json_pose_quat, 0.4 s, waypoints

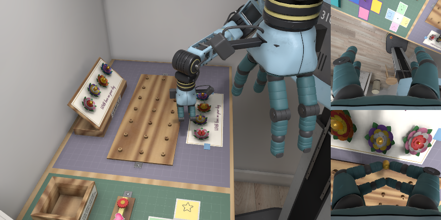R 313 -271 28, 0 -1 -100, 16 99 -1, 8, tips 19 -12 108, 19 13 109, -19 7 108, -19 -6 108. L 330 220 440, 0 0 -100, 0 -100 0, 112, tips 19 66 131, 19 -66 131, -19 -66 131, -19 66 131. Base. Camera 534 523 715, -15 -77 -62, -98 20 -2
{"right": {"position": [0.313, -0.271, 0.028], "rotation": [0.002, -0.078, -0.997, 0.006], "gripper": 0.008, "thumb": [0.019, -0.012, 0.108], "index": [0.019, 0.013, 0.109], "middle": [-0.019, 0.007, 0.108], "ring": [-0.019, -0.006, 0.108]}, "left": {"position": [0.330, 0.220, 0.440], "rotation": [0.001, -1.000, 0.000, 0.001], "gripper": 0.112, "thumb": [0.019, 0.066, 0.131], "index": [0.019, -0.066, 0.131], "middle": [-0.019, -0.066, 0.131], "ring": [-0.019, 0.066, 0.131]}, "base": [0.000, 0.000, 0.000]}

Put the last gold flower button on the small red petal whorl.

{"right": {"position": [0.293, -0.204, 0.020], "rotation": [0.000, -0.078, -0.997, 0.002], "gripper": 0.000, "thumb": [0.019, -0.010, 0.107], "index": [0.019, 0.009, 0.106], "middle": [-0.019, 0.005, 0.106], "ring": [-0.019, -0.005, 0.106]}, "left": {"position": [0.330, 0.221, 0.440], "rotation": [0.001, -1.000, 0.000, 0.000]}}
